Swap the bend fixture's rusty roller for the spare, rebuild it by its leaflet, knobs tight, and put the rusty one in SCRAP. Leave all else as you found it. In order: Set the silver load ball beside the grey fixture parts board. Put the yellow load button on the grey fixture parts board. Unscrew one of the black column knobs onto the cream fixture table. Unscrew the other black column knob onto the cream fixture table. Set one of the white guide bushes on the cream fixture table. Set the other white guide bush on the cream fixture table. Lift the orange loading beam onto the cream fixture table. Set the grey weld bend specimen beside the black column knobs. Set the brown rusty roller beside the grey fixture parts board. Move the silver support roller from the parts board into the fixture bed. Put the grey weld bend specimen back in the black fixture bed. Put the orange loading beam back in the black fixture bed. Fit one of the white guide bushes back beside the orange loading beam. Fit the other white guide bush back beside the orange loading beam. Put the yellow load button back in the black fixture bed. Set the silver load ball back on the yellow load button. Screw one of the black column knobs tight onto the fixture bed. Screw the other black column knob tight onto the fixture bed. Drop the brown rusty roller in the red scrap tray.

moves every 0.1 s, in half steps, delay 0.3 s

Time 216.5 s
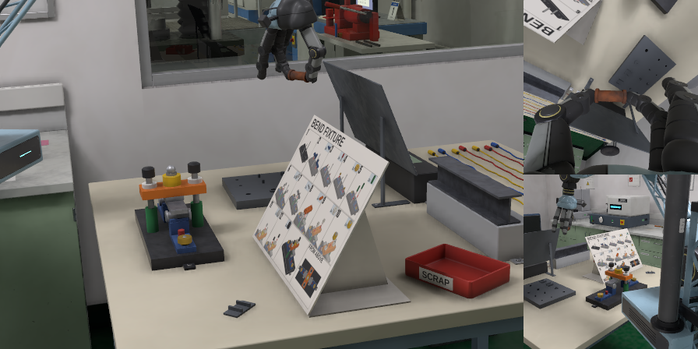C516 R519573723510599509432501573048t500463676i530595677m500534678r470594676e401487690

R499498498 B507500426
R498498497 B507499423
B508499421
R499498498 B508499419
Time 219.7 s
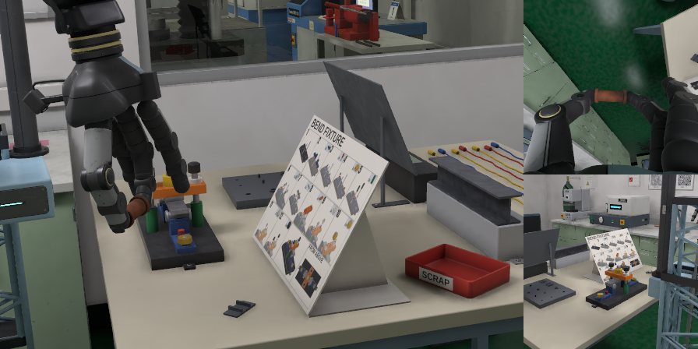C516 R460573486513599496524501597048t500463676i530595677m500534678r470594676e366487570

B556500501
B548500502
B538500500
B528500499
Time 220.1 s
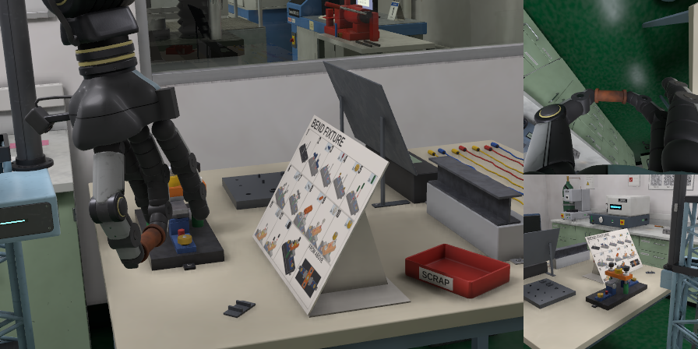C516 R468573459513599496525501597048t500463676i530595677m500534678r470594676e374487543

B516500500
B506500502
B501500508
B500500517
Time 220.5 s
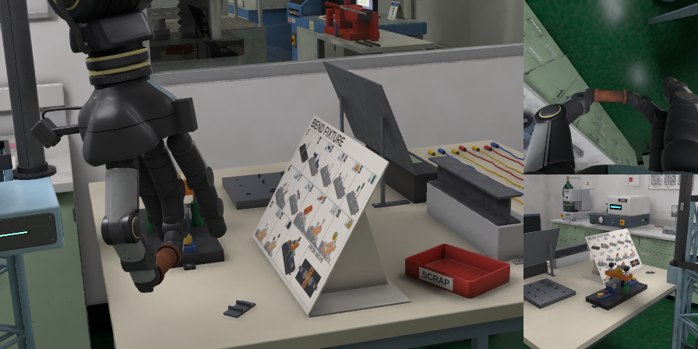C516 R473573445513599496524501597048t500463676i530595677m500534678r470594676e380487527

B500500527
R502500503 B501500537
R503498505 B502500545
B502500552
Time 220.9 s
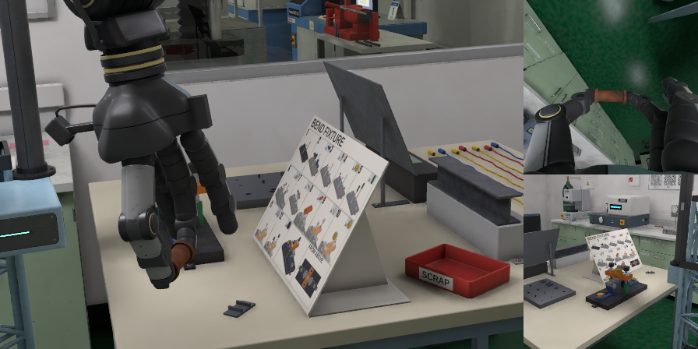C516 R478573449513599496522501598048t500463676i530595677m500534678r470594676e382487526

B502500559
B502500565
R501498502 B502500570
R501498502 B502500574
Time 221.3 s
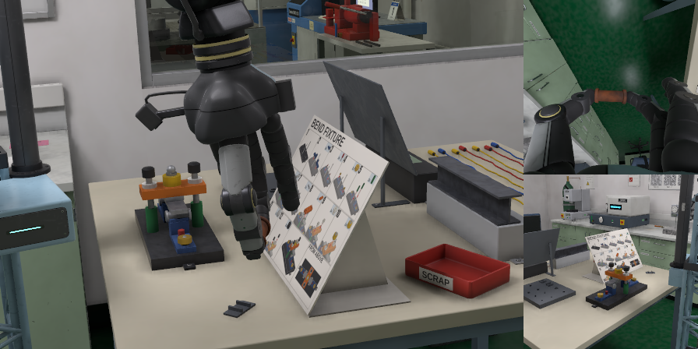C516 R500573469513599498508501600048t500463676i530595677m500534678r470594676e393487532

R500498503 B503500578
B503500580
B503500580
B503500578
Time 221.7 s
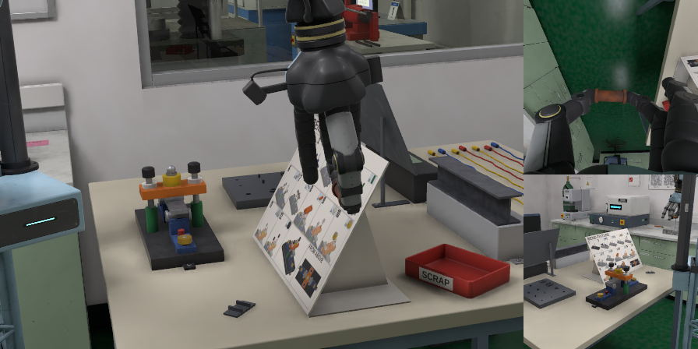C516 R527573504514599501488501599048t500463676i530595677m500534678r470594676e409487543

B503500576
B503500574
B502500570
B502500564
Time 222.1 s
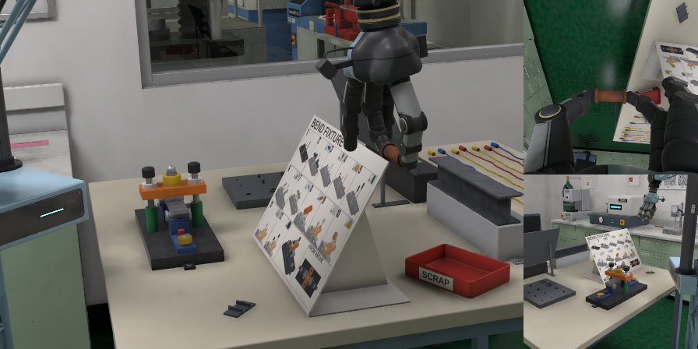C516 R548573549513599504465501594048t500463676i530595677m500534678r470594676e424487560

B502500557
B502500550
R499498496 B502500542
B501500534
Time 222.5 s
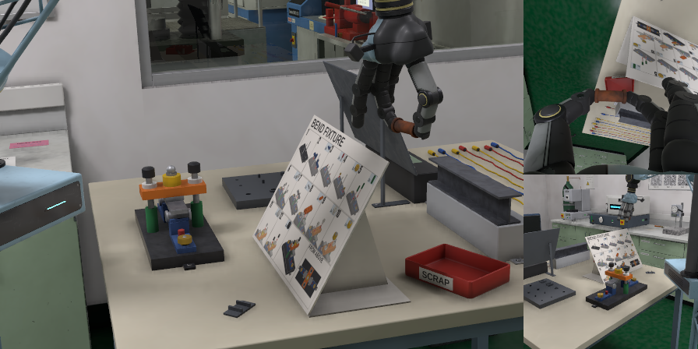C516 R558573590512599506447501585048t500463676i530595677m500534678r470594676e434487577

B501500524
R499500498 B500500514
R499500496
hold
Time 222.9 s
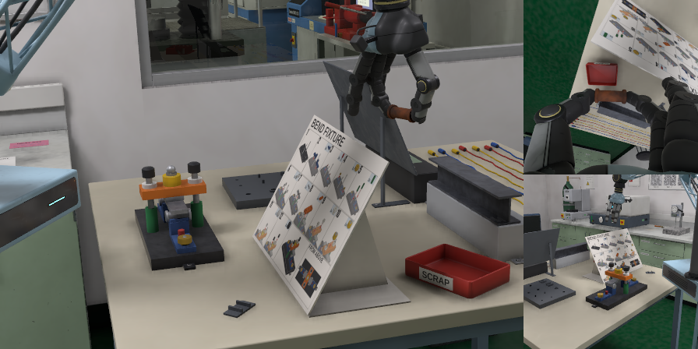C516 R559573615511599507438501578048t500463676i530595677m500534678r470594676e439487589

hold
hold
R516500501
R537506504501500502500
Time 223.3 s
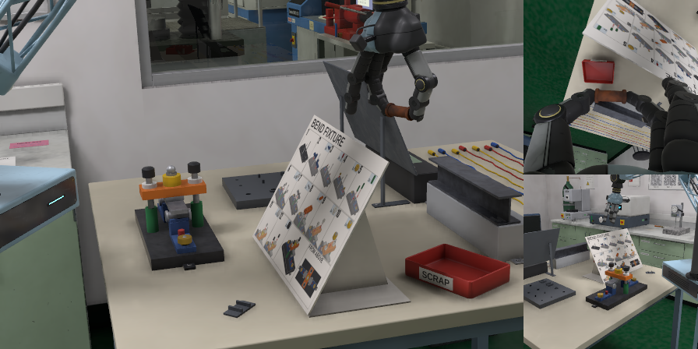C516 R559573618511599508437501577048t500463676i530595677m500534678r470594676e439487591

R562524508
R575546509
R573566510500502500500
R565582508500502497500
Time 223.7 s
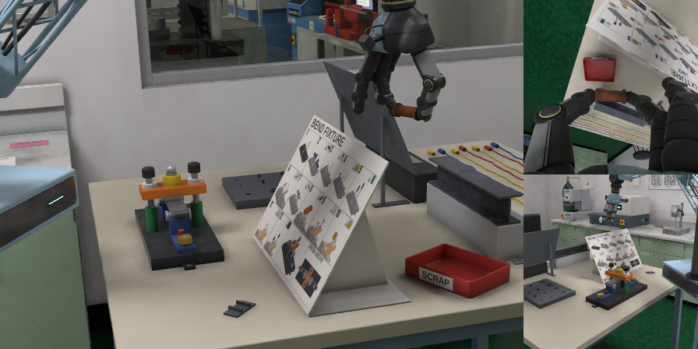C516 R564574618510599508437500577048t500463676i530595677m500534678r470594676e443490592

R552594508500502497500
R541598503
R528604502
R521606502500502497500
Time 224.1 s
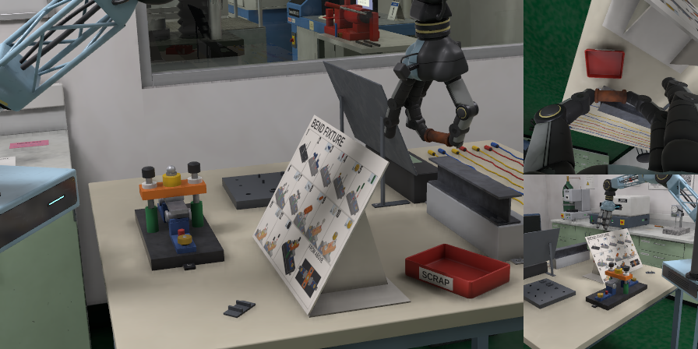C516 R579588620510599508437500578048t500463676i530595677m500534678r470594676e457505594

R510606503
R504606502
R500604497
R499596496
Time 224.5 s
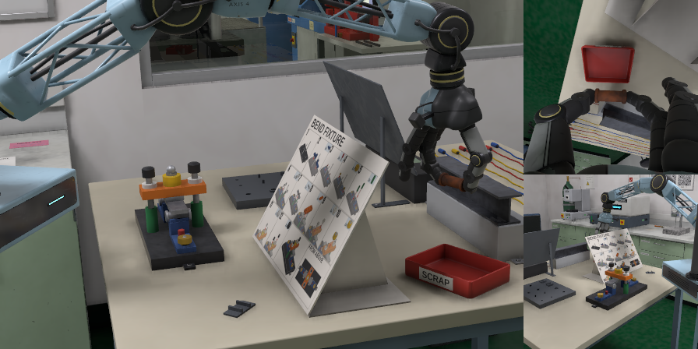C516 R585610621511599509438500579048t500463676i530595677m500534678r470594676e465518595

R498576497
R498548501
R498522501
hold
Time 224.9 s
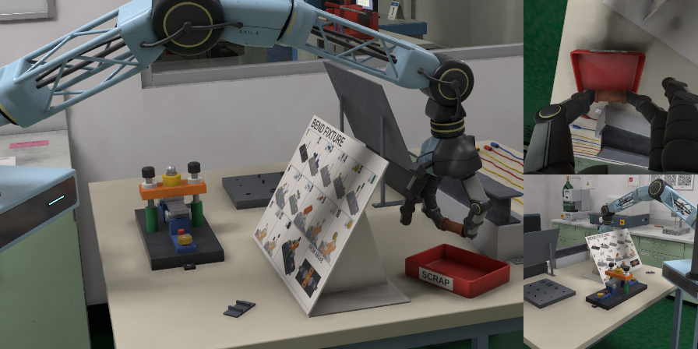C516 R585632620511599509438500579048t500463676i530595677m500534678r470594676e470526594

R499498498
hold
R500502500
R500518500
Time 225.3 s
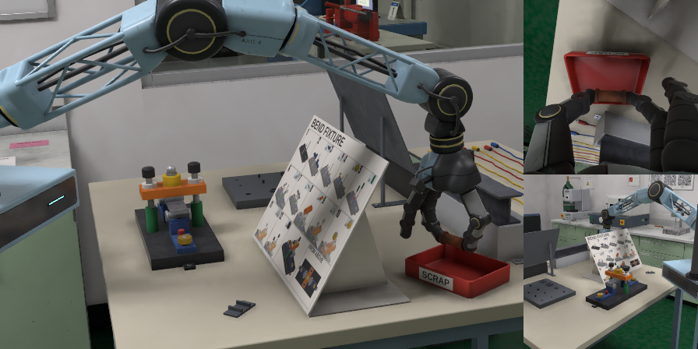C516 R585636621511599509438500579048t500463676i530595677m500534678r470594676e471528594

R500536500
R499554498498498501500
R499558498t500512497m500481495
R499550498t500504499m500493499
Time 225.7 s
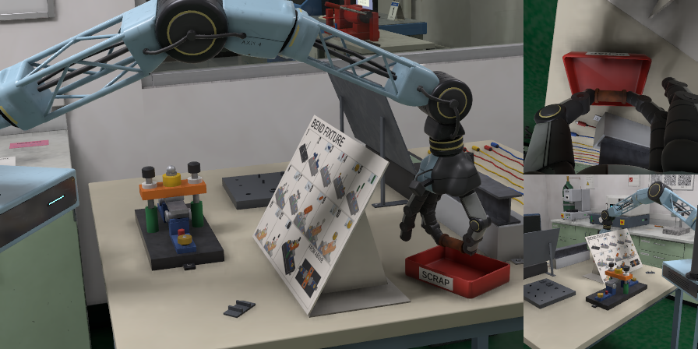C516 R585639621511599509438500579048t500463676i530595677m500534678r470594676e471529594

R499532498t500499500m500501500
R500514500
Rt500499500
Rt500499500m500501500
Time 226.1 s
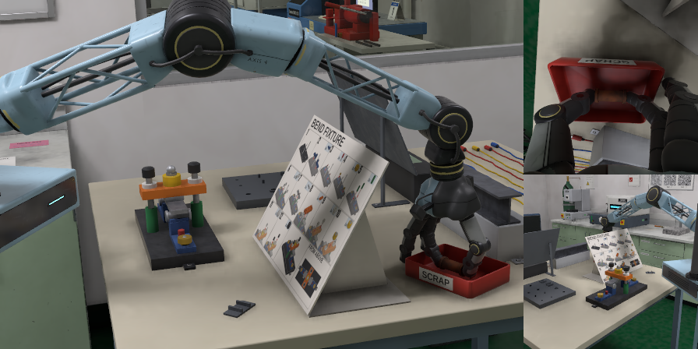C516 R585650620511599508438500578049t500462676i530595677m500535678r470594676e474535594

Rt500497500i500502499m500503500r500502499
Rt500494500i500511494m500506500r500511495
Rt500494500i500517491m500506500r500517491
Rt500494500i500517490m500506500r500521488
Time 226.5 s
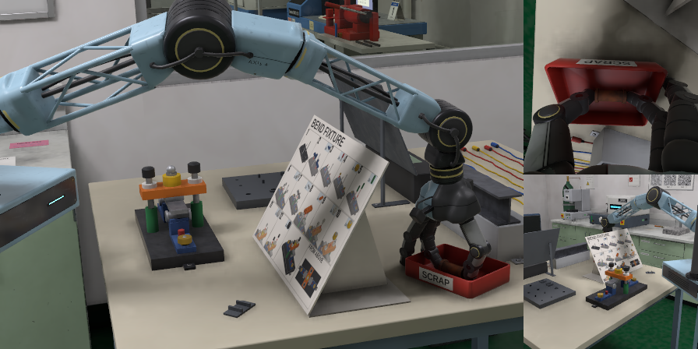C516 R585651620511599508438501578052t500461676i530595677m500537678r470594676e474536594

R497494500i500516489r500518488
R498480501i500512491r500513490
R500456500t500501500i500511491r500507494
R500434500t500502500m500500501r500505496
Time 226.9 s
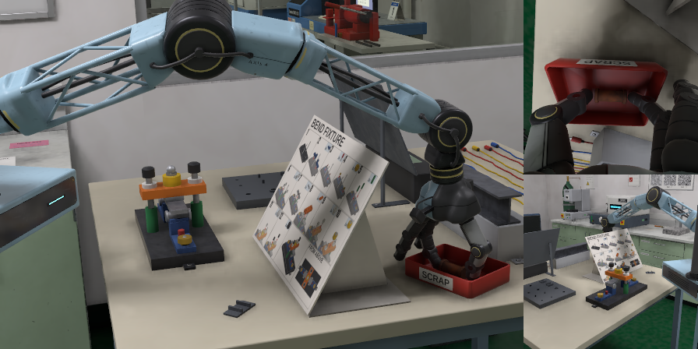C516 R585651620511599508438500578062t500456676i530611668m500541678r470614666e474536594

R500412500t500497500m500504500
R500390500t500493500m500507500
R500376500t500489500i500501499m500510500
R500372500t500489500m500509500
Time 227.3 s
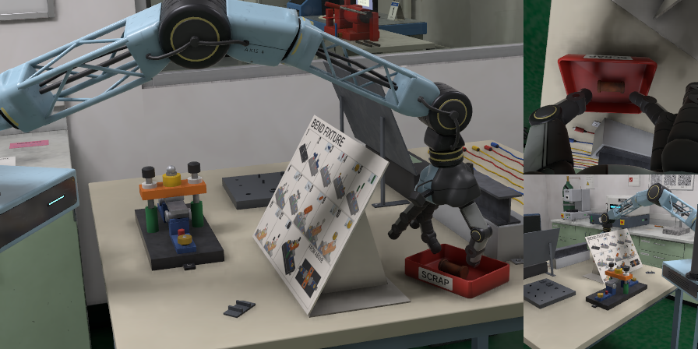C516 R585641620511599508438500578065t500455676i530623658m500544678r470623659e472532594

R497374502
R492376503
R483376500498500501500
R472378498497500502500
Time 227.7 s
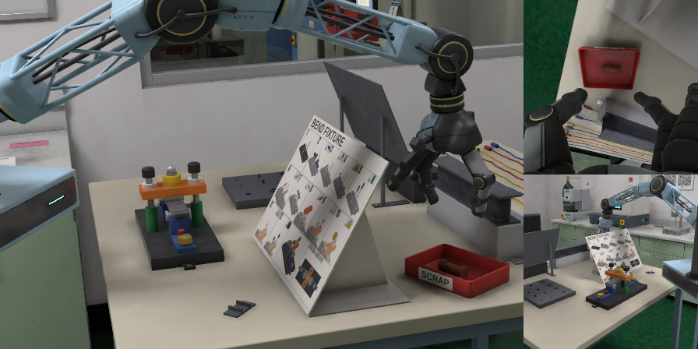C516 R585615620511599508438501578085t500445676i530624657m500553678r470625657e467521594

R457384498496500505500
R442390497497500507500
R423404495496500508500
R405420493494500509500
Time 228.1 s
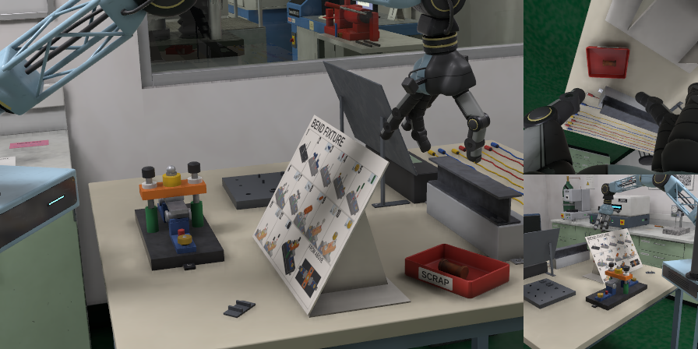C516 R580589620511599507438501578089t500443676i530625657m500555678r470625657e461510596

R395442493492500510500
R394464491492500510500
R408482494494500509500
R431492495496500508500
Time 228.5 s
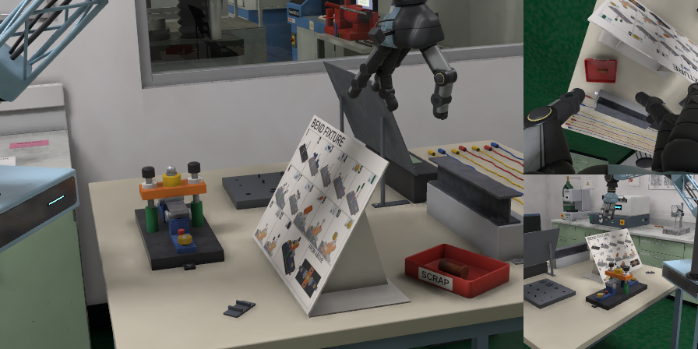C516 R563570619506600503438501578089t500442676i530625657m500555678r470625657e448495595

R461500496
R483504497
hold
hold
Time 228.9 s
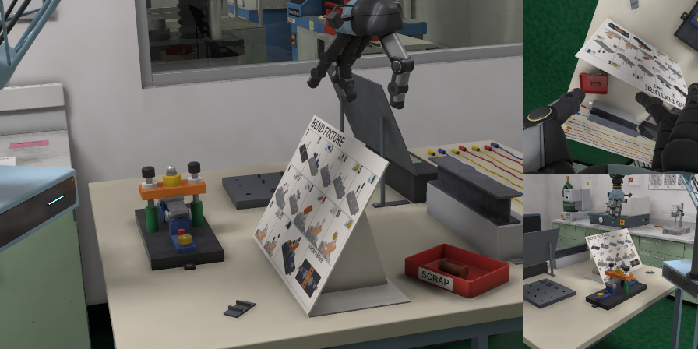C516 R546566618502600499437502578089t500442676i530625657m500555678r470625657e434482595

hold
R500500500
hold
hold
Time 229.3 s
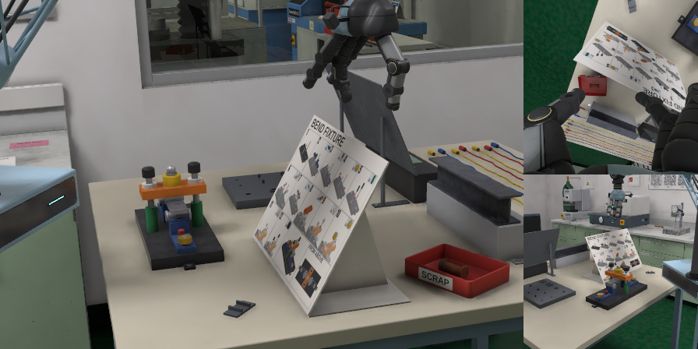C516 R545567618501600499437501578089t500442676i530625657m500555678r470625657e433481595

R498500501
hold
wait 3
R500500500
hold
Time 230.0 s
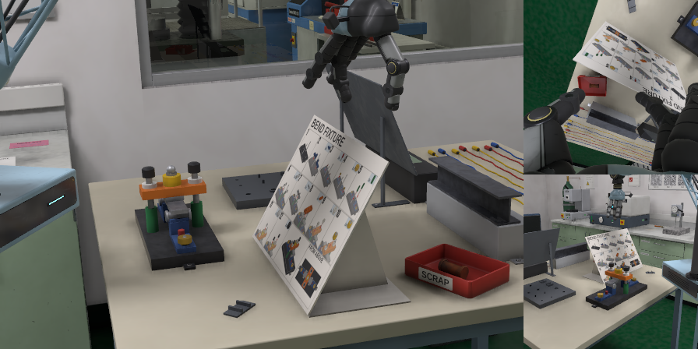C516 R545567618501600499437501578089t500442676i530625657m500555678r470625657e433481595

hold
hold
hold
hold
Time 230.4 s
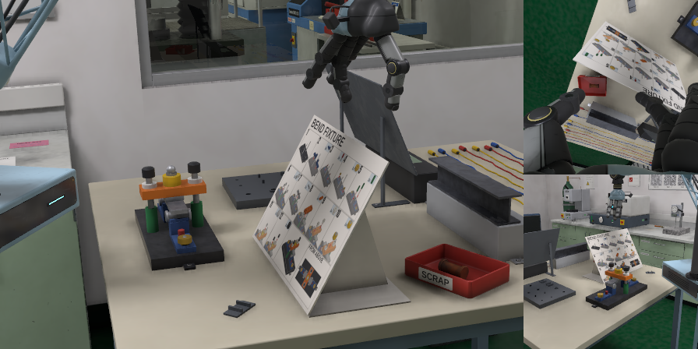C516 R545567618501600499437501578089t500442676i530625657m500555678r470625657e433481595

hold
hold
hold
hold
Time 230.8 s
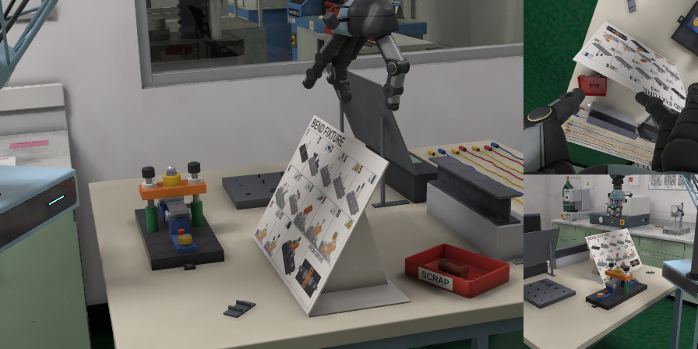C516 R545567618501600499437501578089t500442676i530625657m500555678r470625657e433481595

done
